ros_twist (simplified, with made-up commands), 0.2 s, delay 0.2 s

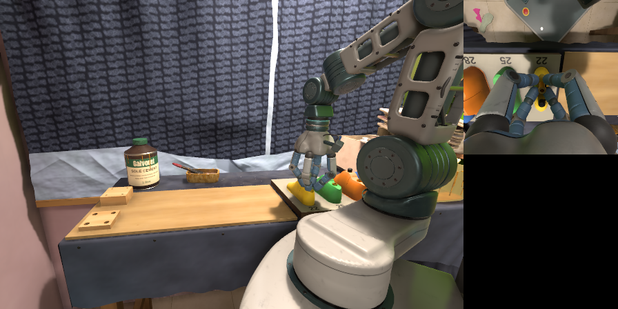R 163 -280 84, 0 0 -100, 100 -6 0, 17, tips 0 -18 157, 19 0 157, 0 18 155, -18 0 156. Base. Camera 55 339 324, 51 -82 -25, -85 -53 1

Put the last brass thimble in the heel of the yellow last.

twist: {linear: {x: -0.002, y: -0.002, z: 0.017}, angular: {x: 0.00, y: 0.00, z: 0.00}}
gripper: {position: 0.032}
thumb: {thumb_x: 0.000, thumb_y: 0.000, thumb_z: 0.000}
index: {index_x: 0.000, index_y: 0.000, index_z: 0.000}
middle: {middle_x: 0.000, middle_y: 0.006, middle_z: 0.003}
ring: {ring_x: 0.000, ring_y: 0.000, ring_z: 0.000}
cmd_vel: {linear: {x: 0.000, y: 0.000}, angular: {z: 0.00}}
